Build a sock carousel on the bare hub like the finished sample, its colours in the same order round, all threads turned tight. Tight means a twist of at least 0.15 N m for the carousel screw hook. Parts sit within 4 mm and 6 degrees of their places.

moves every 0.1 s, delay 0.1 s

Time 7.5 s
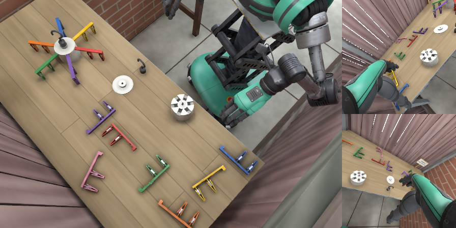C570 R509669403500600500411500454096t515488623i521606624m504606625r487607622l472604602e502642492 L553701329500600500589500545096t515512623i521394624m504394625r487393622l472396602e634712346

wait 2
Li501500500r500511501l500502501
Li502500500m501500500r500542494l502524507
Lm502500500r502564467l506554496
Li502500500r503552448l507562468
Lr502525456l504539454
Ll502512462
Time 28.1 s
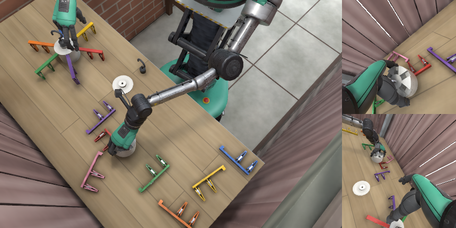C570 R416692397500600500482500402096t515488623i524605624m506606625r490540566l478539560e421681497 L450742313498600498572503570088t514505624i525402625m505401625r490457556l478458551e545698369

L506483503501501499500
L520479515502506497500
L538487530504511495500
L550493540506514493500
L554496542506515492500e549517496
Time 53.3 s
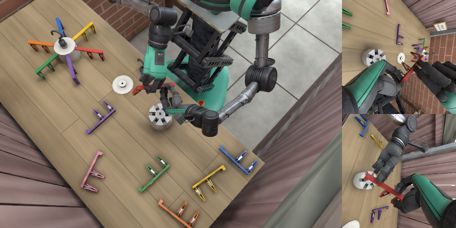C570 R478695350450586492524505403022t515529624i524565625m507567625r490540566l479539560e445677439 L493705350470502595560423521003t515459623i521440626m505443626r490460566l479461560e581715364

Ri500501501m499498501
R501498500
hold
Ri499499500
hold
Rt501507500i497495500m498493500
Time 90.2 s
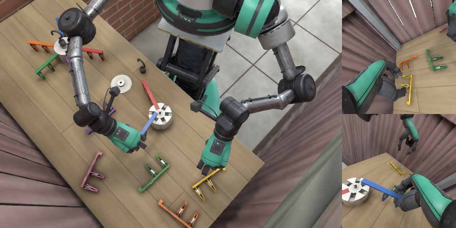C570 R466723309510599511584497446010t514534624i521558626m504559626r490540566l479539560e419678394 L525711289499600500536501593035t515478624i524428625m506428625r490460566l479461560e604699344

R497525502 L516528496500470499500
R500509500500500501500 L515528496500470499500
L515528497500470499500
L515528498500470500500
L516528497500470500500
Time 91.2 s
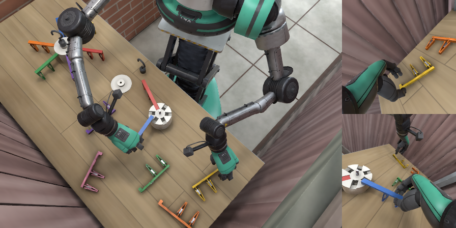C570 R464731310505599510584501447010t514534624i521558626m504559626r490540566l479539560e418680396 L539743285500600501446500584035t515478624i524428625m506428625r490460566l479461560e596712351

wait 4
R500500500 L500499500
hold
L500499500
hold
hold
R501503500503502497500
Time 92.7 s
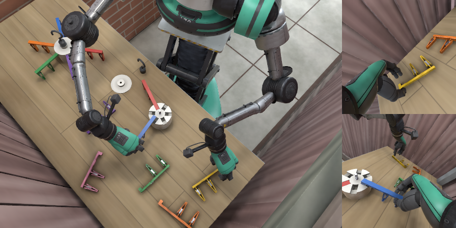C570 R465735310515597519582499442010t514534624i521558626m504559626r490540566l479539560e420682394 L539743285500600500446500584035t515478624i524428625m506428625r490460566l479461560e596713352

hold
hold
R499500501500500499500 L499509499t500496500i500505500m500504500
L498518498
R501503501 L498520499i500505500m500504500
R503505501 L499517500t500497500i500503500m500504500e501501503
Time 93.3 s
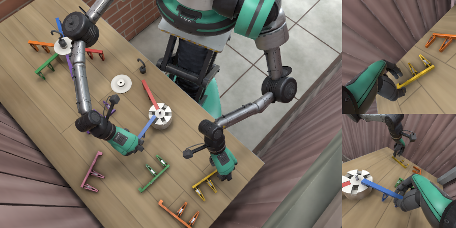C570 R465735310516597520581498442010t514534624i521558626m504559626r490540566l479539560e420683394 L539747285500600501446500584029t515476624i524432625m506431625r490460566l479461560e595714352

R504507501 L500513501t500497500
R504508501 L501509500t500495499i500503499m500502499r500500499l500500499
R502509501 L500505500t500500501i500501500m501501500r500499500l501500500
R500509500 Lt500497500i500502500m500502500r500500499l500500499
R499508500 Lt501489498i499506499m500506499r500500498l500500498
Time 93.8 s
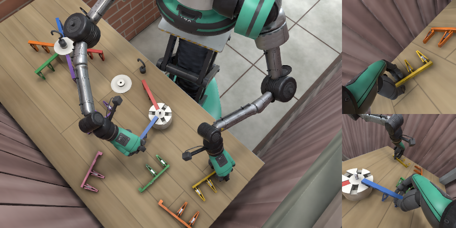C570 R467739311516597520581498442010t514534624i521558626m504559626r490540566l479539560e421685394 L539753285500600501446500584021t516471624i524436625m506435624r490460566l479461559e596714353

R500507500 Lt499500500i500499500m500500501r499500500l500500501
Lt499503501m500498501r500500501l500500501
R500502500
hold
L500500500t500501500
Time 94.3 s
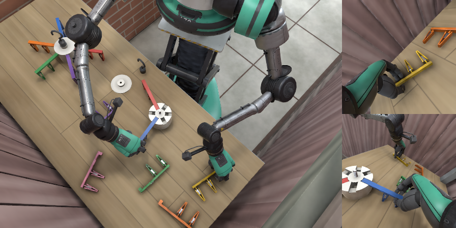C570 R466741311516597519581498442010t514534624i521558626m504559626r490540566l479539560e422686394 L539753285500600500446500584021t515471625i524435625m506435626r490460566l478461560e596714353

Lt501491500i497505500m498507500
Lt502485498
Li498505500m498507499
Lt501492499i500505500
Lt500493499i500505500m500504499
Lt500491498m501505499
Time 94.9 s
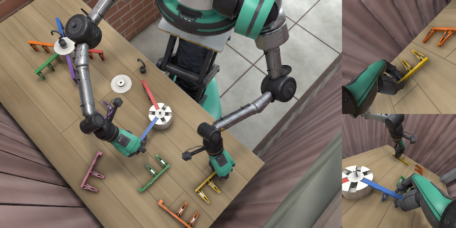C570 R466741311516597519581498442010t514534624i521558626m504559626r490540566l479539560e422686394 L539753285500600500446500584005t517460624i521439626m504441626r490460566l478461560e596714353

Lt500488496i500506500m501506499
Lt500486495i499507499m501507498
Lt499487494m500508497
Lt498487495m500508496
hold
hold
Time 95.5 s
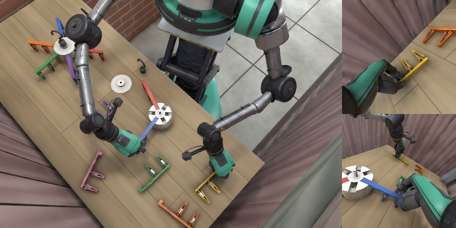C570 R466741311516597519581498442010t514534624i521558626m504559626r490540566l479539560e422686394 L539753285500600500446500584003t516460624i521441627m504443626r490460566l478461560e596714353

hold
hold
L500501500
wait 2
Rt500501500i500500499m500498499 L500487500
R500499500t501500500i500499500m500499500 L498472500500501501500
R500486501t500499500i500501500m500501500 L488464501503505506500
R501471500499501500500t500499499i500502500m500502500 L477467502506509512500
R503461498491504502500t500499500i500503500m500503500 L467472503509513518500
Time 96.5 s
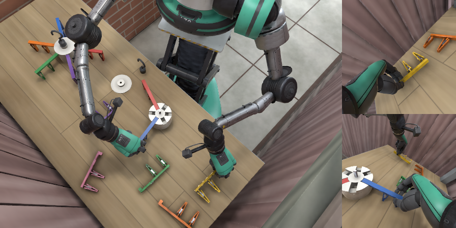C570 R466740311516597520581498442012t515532625i521559626m504559626r490540566l479539560e422685394 L537744285497600502448497585003t516460624i521440627m504443626r490460566l478461560e595713352

R506460498483507504500t500498500i500504500m500504500e476485520 L462476504510515521500
R509462497477510505500t500492500i501509500m501509500 L459479505511516523500
R511466496474512506500t500492500i501509500m502509500 L458479504511516523500
R513470495472512506500i502507500 L457481503511516523500e481501493
R513470495472512506500 L457481503511516523500
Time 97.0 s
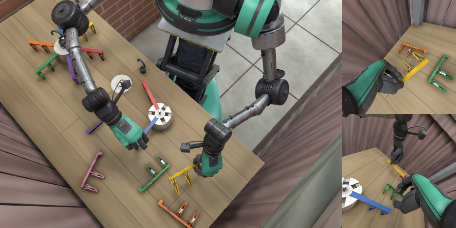C570 R469721307509599488573485434027t514526624i522568626m504568626r490540566l479539560e411679404 L516731288466591524478467592003t516460624i521440627m504443626r490460566l478461560e588714349

R513471495472511506500i501500499 L457481503511516524500
R513471494472511506500m501500499 L457481503511516524500
R513472493472512506500 L457482503510516523500
R511474491472512506500 L459483503510515522500
R507483484475511506500 L473489502507509514500
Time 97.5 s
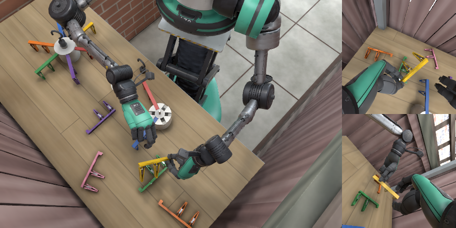C570 R475705302491581441563459434032t514523624i523570625m506570625r490540566l479539560e409682410 L493720291445564553522450584003t516460624i521440627m504443626r490460566l478461560e575713345

R502494478480510505500 L489496501503503506500
R500501483489506503500t501500500
R499502492
hold
hold
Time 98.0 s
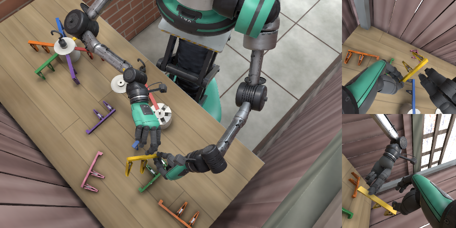C570 R477699295478560423558445440032t515523624i523570625m506570625r490540566l479539560e416695408 L486717292442553562535448578003t516460624i521440627m504443626r490460566l478461560e569713344

L500500500
hold
hold
R500500499
hold
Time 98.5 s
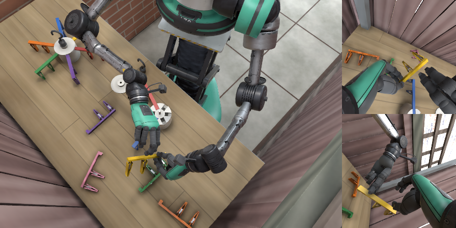C570 R477700294478560423558445440032t515523624i523570625m506570625r490540566l479539560e416695408 L486717292442554562535448578003t516460624i521440627m504443626r490460566l478461560e569713344

hold
hold
R491513497505505498500
R483524494510508497500
R484524492508506497500
R490515491
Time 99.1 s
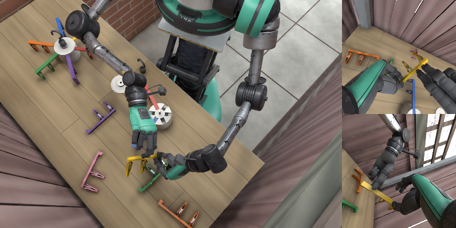C570 R473705293475566429553448433032t515523624i523570625m506570625r490540566l479539560e417696408 L486717292442554562535448578003t516460624i521440627m504443626r490460566l478461560e569713344

R495510493
R498506495
hold
R500500499
hold
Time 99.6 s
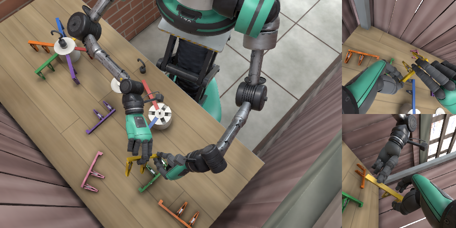C570 R471710290474568431551449431032t515523624i523570625m506570625r490540566l479539560e418697407 L486717292442554562535448578003t516460624i521440627m504443626r490460566l478461560e569713344

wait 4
R500499501
hold
hold
hold
Rt501512500i498495500m497494501
hold
Ri498495500m498494501
Ri499494500m500493500
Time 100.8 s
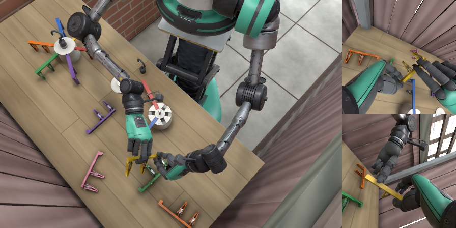C570 R470710290474568431551449431018t516533624i522566625m504565626r490540566l479539560e418697407 L486717292442554562535448578003t516460624i521440627m504443626r490460566l478461560e569713344

Ri500494500m500494499
Ri500494500m500495499
Rt500502500m500495499
Rt499504499i500495500m501494498
Rt499506499i499494500m501493498
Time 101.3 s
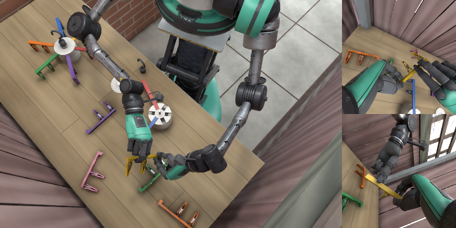C570 R470710290474568431551449431011t516533625i521560626m504559626r490540566l479539560e418697407 L486717292442554562535448578003t516460624i521440627m504443626r490460566l478461560e569713344

Rt499508498i499494499m501493497
Rt499510498i499494498
Rt499512497i500498499m500495497
Lt498497499i500505499m500500499
Lt499499500i500502500m500500499
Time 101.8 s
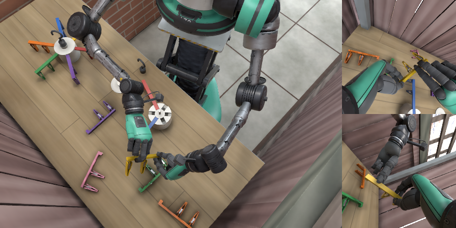C570 R471710290474568431551449431010t516533625i521558626m505558625r490540566l479539560e418697407 L486717292442554562535448578003t516460624i521440627m504443626r490460566l478461560e569713344

Lt500501500i500499500m500499500
hold
Lt500501499i499498499m500499500
Lt500502500i499498500m500498500
Lt500507500i499494499m500494500
Lt499512500i501492499m501489500
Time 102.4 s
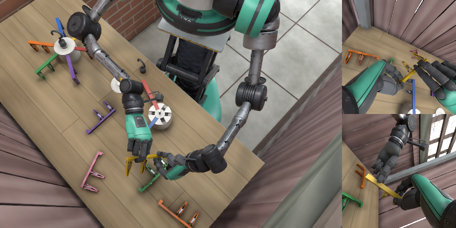C570 R470710290474568431551449431010t515534625i521559626m504558625r490540566l479539560e418697407 L486717292442554562535448578008t516462624i520438627m504441626r490460566l478461560e569713344

Lt499516500i503489499m501486500
Lt499514500i503491499m502488500
Lm501494500
Lt500504500i501498500m501499500
Li501500500
